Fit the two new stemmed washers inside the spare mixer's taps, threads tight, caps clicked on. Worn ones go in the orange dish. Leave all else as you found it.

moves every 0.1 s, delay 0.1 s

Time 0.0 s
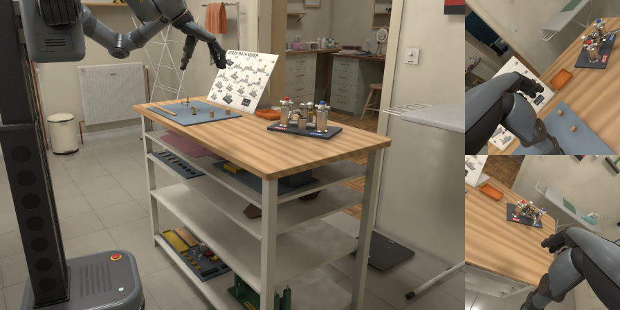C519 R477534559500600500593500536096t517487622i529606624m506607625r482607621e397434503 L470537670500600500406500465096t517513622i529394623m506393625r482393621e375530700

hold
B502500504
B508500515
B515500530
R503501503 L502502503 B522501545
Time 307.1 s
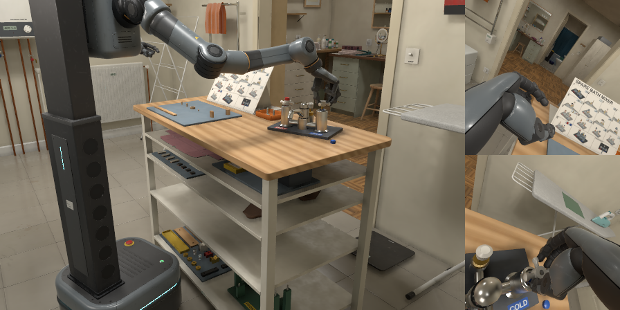C519 R588575615500600499598500519029t516523623i526569625m506567625r487542556e483533570 L396544783582537458454500411019t517478624i526429625m506456575r487460567e293515711

R500506500
hold
hold
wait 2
R500500500t501504499i500498499m500498499
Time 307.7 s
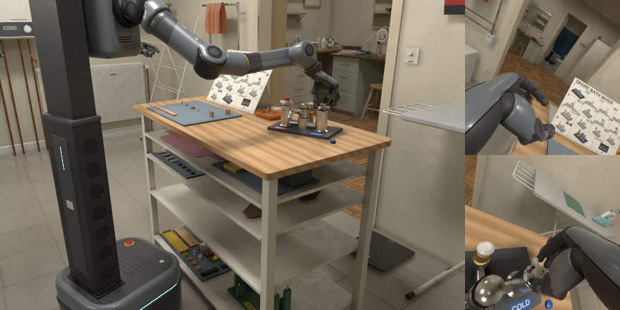C519 R588578615500600500598500519029t516523623i526569625m506567625r487542556e483534571 L396544783582537458454500411019t517478624i526429625m506456575r487460567e293515711

R500501500t500499500i500499500m500499500
Ri500501500m500501500
Rt500499500i500502500m500502500
Rt500498500i500503500m500503500
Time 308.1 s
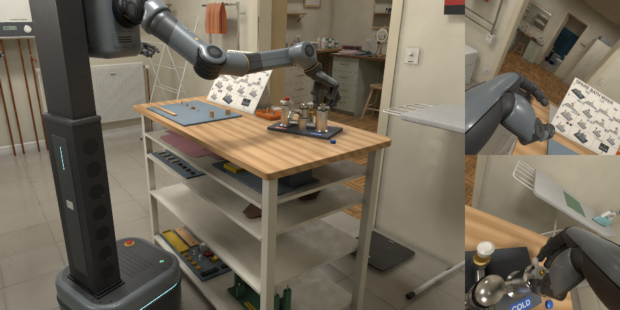C519 R588578615500600499598500519032t516521624i526570625m506568625r487542556e483534571 L396544783582537458454500411019t517478624i526429625m506456575r487460567e293515711

R500498500t500497500i500503500m500503500
R500490500t500493500i501507500m500510500r500499504
R500482499t500495500r500499505
R501478494500502500500m500506500r500499505e503491492
R501479487500505500500r500499506
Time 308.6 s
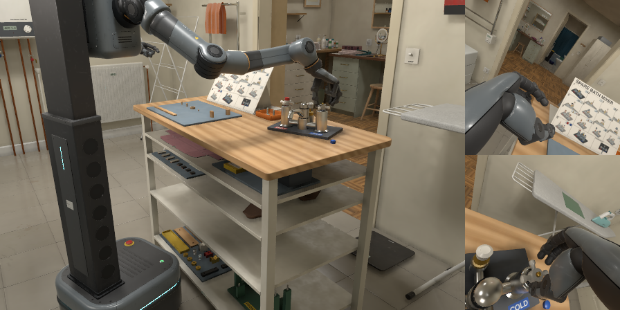C519 R588574615500600500598500519045t516515624i526577625m506577625r487541560e483533570 L396544783582537458454500411019t517478624i526429625m506456575r487460567e293515711

R503492477500511500500t501500500r500499505
R505506468500515500500
R505514464500517500500
R505516463500517500500r500500501
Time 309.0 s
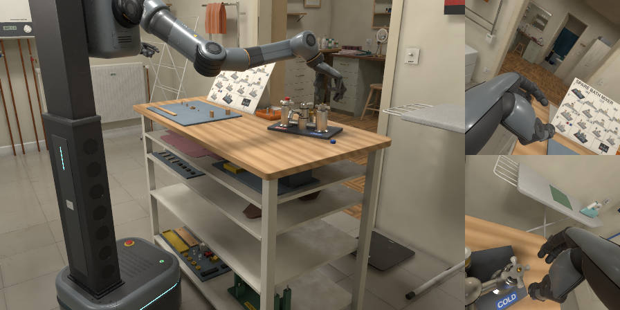C519 R590571603500600500600500501047t517515623i526578625m506578625r487540566e482532566 L396544783582537458454500411019t517478624i526429625m506456575r487460567e293515711

R505518466500516500500
R504520471499514499500
R502526482499509499500
R500533492
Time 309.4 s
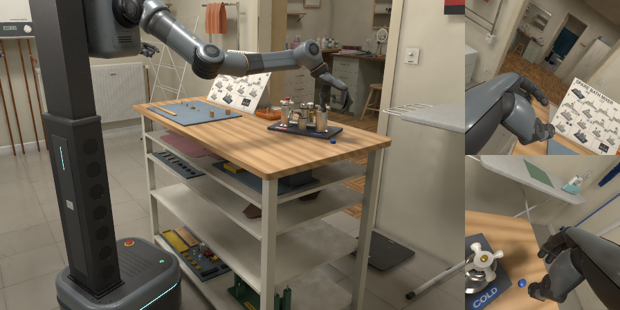C519 R592578591500600500598500480047t517515623i526578625m506578625r487540567e481533567 L396544783582537458454500411019t517478624i526429625m506456575r487460567e293515711

R500535498
R500533500
R499528500
R500520500
